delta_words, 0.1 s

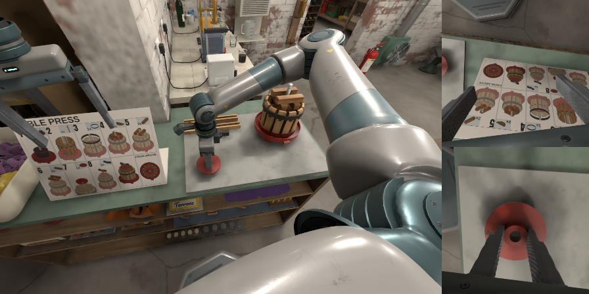R -48 548 387, 0 100 0, -8 0 100, 36. L -333 270 276, 0 100 0, -90 0 -44, 128. Base. Camera 604, 0 76 64, 100 0 0

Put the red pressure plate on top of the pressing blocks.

R right 13 up 61 away 10 cw 3 close 35 L right 0 B500500500
